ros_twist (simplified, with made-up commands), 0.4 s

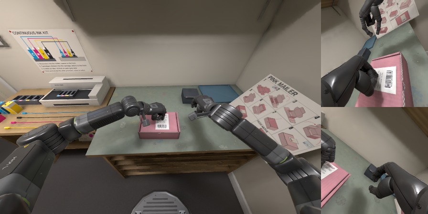R 501 -190 170, 40 3 -91, 91 8 40, 18, tips 15 30 124, 23 63 126, 7 63 125, -10 40 66, -21 39 59. L 496 -15 94, 13 -22 -97, -47 84 -26, 0, tips 21 -44 81, 17 -48 125, 6 -44 75, -10 -41 66, -22 -39 59. Base. Head -1 42. Camera 101 -2 577, 71 -1 -70, -1 -100 0

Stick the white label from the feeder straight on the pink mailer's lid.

right_twist: {linear: {x: -0.002, y: 0.001, z: 0.001}, angular: {x: 0.00, y: 0.00, z: 0.00}}
right_gripper: {position: 0.018}
right_thumb: {thumb_x: 0.000, thumb_y: 0.000, thumb_z: 0.000}
right_index: {index_x: 0.000, index_y: 0.000, index_z: 0.000}
right_middle: {middle_x: 0.000, middle_y: 0.000, middle_z: 0.000}
right_ring: {ring_x: 0.000, ring_y: 0.000, ring_z: 0.000}
right_little: {little_x: 0.000, little_y: 0.000, little_z: 0.000}
left_twist: {linear: {x: -0.026, y: 0.001, z: -0.028}, angular: {x: 0.00, y: 0.00, z: 0.00}}
left_gripper: {position: 0.000}
left_thumb: {thumb_x: 0.000, thumb_y: 0.000, thumb_z: 0.000}
left_index: {index_x: -0.001, index_y: 0.005, index_z: 0.000}
left_middle: {middle_x: 0.000, middle_y: 0.000, middle_z: 0.000}
left_ring: {ring_x: 0.000, ring_y: 0.000, ring_z: 0.000}
left_little: {little_x: 0.000, little_y: 0.000, little_z: 0.000}
cmd_vel: {linear: {x: 0.000, y: 0.000}, angular: {z: 0.000}}
head: {pan: 0.00, tilt: 0.00}
